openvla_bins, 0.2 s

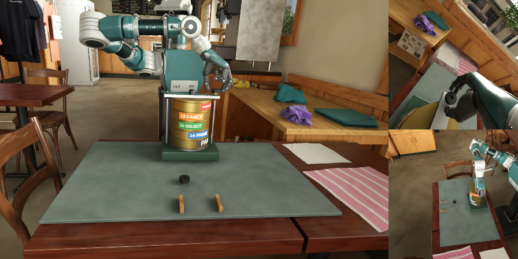R 76 -150 896, -8 94 32, 100 6 6, 38, tips 15 21 124, 23 74 125, 6 73 125, -10 41 63, -22 40 57. Base. Camera 412, 6 -94 -33

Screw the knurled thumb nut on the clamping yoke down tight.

129 128 128 132 57 103 100 128 128 128 128 128 128 128 128 128 128 128 129 128 128 128 128 128 128
